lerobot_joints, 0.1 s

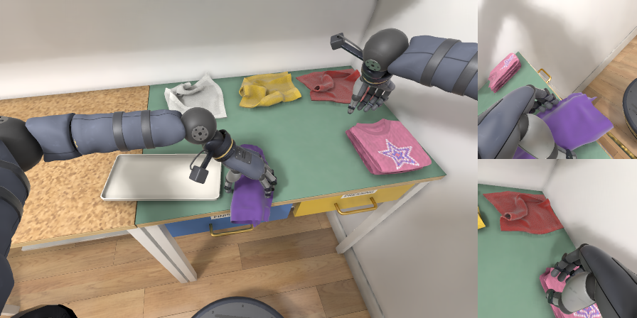R joints 99 40 -106 83 -116 76 -90, 663 -271 932, -1 8 -100, 76 -64 -6, 21, tips 15 29 124, 21 65 125, 4 65 126, -13 65 121, -28 67 110. L joints 74 36 -91 107 92 -50 -25, 424 9 835, -5 -1 -100, 1 100 -1, 84, tips 15 3 124, 21 -96 125, 4 -96 125, -13 -97 122, -28 -97 106. Torso joints 643. Base. Head 5 52. Camera 125 6 1348, 61 5 -79, 9 -100 0
{"right_j1.pos": 98.9, "right_j2.pos": 39.5, "right_j3.pos": -106.0, "right_j4.pos": 83.1, "right_j5.pos": -115.9, "right_j6.pos": 75.6, "right_j7.pos": -89.7, "right_grip.pos": 22, "right_thumb_x.pos": 15.0, "right_thumb_y.pos": 28.9, "right_thumb_z.pos": 124.3, "right_index_x.pos": 20.9, "right_index_y.pos": 64.6, "right_index_z.pos": 125.4, "right_middle_x.pos": 4.2, "right_middle_y.pos": 64.6, "right_middle_z.pos": 125.6, "right_ring_x.pos": -12.5, "right_ring_y.pos": 64.7, "right_ring_z.pos": 121.3, "right_little_x.pos": -27.8, "right_little_y.pos": 66.9, "right_little_z.pos": 109.5, "left_j1.pos": 74.1, "left_j2.pos": 35.9, "left_j3.pos": -91.2, "left_j4.pos": 107.2, "left_j5.pos": 92.3, "left_j6.pos": -49.6, "left_j7.pos": -24.8, "left_grip.pos": 87, "left_thumb_x.pos": 14.7, "left_thumb_y.pos": 2.6, "left_thumb_z.pos": 124.2, "left_index_x.pos": 20.8, "left_index_y.pos": -96.2, "left_index_z.pos": 125.3, "left_middle_x.pos": 3.8, "left_middle_y.pos": -96.2, "left_middle_z.pos": 125.3, "left_ring_x.pos": -12.7, "left_ring_y.pos": -96.6, "left_ring_z.pos": 121.8, "left_little_x.pos": -27.7, "left_little_y.pos": -97.3, "left_little_z.pos": 106.0, "t1.pos": 643.0, "forward.pos": 0.0, "left.pos": 0.0, "turn_left.pos": 0.0, "pan.pos": 4.9, "tilt.pos": 51.9}

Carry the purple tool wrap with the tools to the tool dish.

{"right_j1.pos": 98.9, "right_j2.pos": 39.5, "right_j3.pos": -106.0, "right_j4.pos": 83.1, "right_j5.pos": -115.9, "right_j6.pos": 75.6, "right_j7.pos": -89.7, "right_grip.pos": 21, "right_thumb_x.pos": 15.0, "right_thumb_y.pos": 29.0, "right_thumb_z.pos": 124.3, "right_index_x.pos": 20.9, "right_index_y.pos": 64.6, "right_index_z.pos": 125.4, "right_middle_x.pos": 4.1, "right_middle_y.pos": 65.1, "right_middle_z.pos": 125.4, "right_ring_x.pos": -12.5, "right_ring_y.pos": 65.3, "right_ring_z.pos": 121.3, "right_little_x.pos": -27.9, "right_little_y.pos": 66.3, "right_little_z.pos": 109.5, "left_j1.pos": 73.4, "left_j2.pos": 35.7, "left_j3.pos": -91.5, "left_j4.pos": 106.7, "left_j5.pos": 91.9, "left_j6.pos": -49.2, "left_j7.pos": -25.3, "left_grip.pos": 87, "left_thumb_x.pos": 14.8, "left_thumb_y.pos": 2.5, "left_thumb_z.pos": 124.2, "left_index_x.pos": 20.7, "left_index_y.pos": -96.5, "left_index_z.pos": 125.3, "left_middle_x.pos": 3.9, "left_middle_y.pos": -96.7, "left_middle_z.pos": 125.1, "left_ring_x.pos": -12.6, "left_ring_y.pos": -96.1, "left_ring_z.pos": 121.6, "left_little_x.pos": -27.7, "left_little_y.pos": -97.5, "left_little_z.pos": 106.2, "t1.pos": 643.0, "forward.pos": 0.0, "left.pos": 0.0, "turn_left.pos": 0.0, "pan.pos": 4.9, "tilt.pos": 51.9}
